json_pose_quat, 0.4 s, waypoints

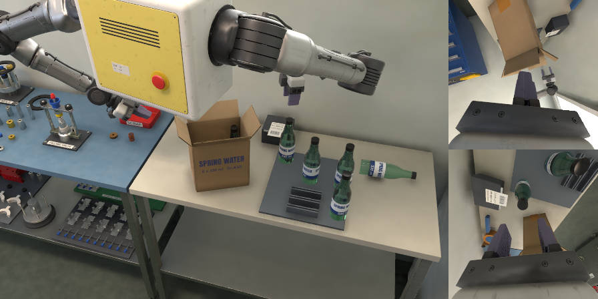R 510 -144 1174, -2 3 -100, -78 -63 0, 51. L 187 258 1169, 41 -70 -58, 89 16 44, 0. Base. Camera -701 -592 2039, 64 39 -66, 50 -87 -3
{"right": {"position": [0.510, -0.144, 1.174], "rotation": [0.009, -0.903, 0.430, 0.015], "gripper": 0.051}, "left": {"position": [0.187, 0.258, 1.169], "rotation": [0.446, 0.641, 0.616, -0.108], "gripper": 0.000}, "base": [0.000, 0.000, 0.000]}

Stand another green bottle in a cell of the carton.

{"right": {"position": [0.511, -0.144, 1.068], "rotation": [0.008, -0.902, 0.431, 0.015]}}
